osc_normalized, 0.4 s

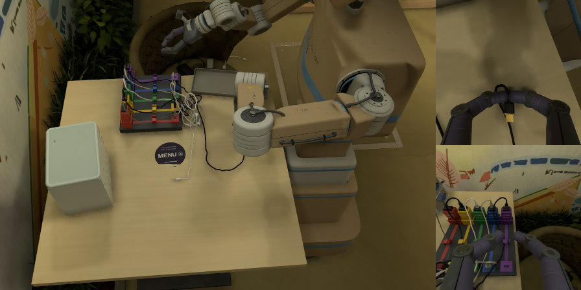R 556 -165 181, 81 -1 -59, -1 -100 0, 14, tips 0 -15 146, 0 15 147. L 281 82 26, -8 -23 -97, -95 31 0, 0, tips 0 8 130, 0 -7 131. Base. Camera 429 899 1124, -3 -57 -82, -100 4 1

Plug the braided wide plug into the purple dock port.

[0.000, 0.002, 0.000, 0.000, 0.000, 0.000, 0.79, 0.000, 0.000, 0.000, 0.000, 0.000, 0.000, 0.060, -0.077, -0.002, -0.029, 0.003, -0.028, 1.00, 0.000, 0.000, 0.000, 0.000, 0.000, 0.000, 0.000, 0.000, 0.000]
